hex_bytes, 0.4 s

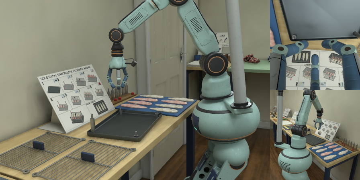R -98 307 1429, -2 100 -4, -79 -4 -61, 34, tips 0 -25 146, 22 13 146, -22 12 147. Base. Camera 495, -1 23 97, 100 4 0

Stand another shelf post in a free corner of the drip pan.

5763456B17C18156EFC2A800800800800800800800800800800800800
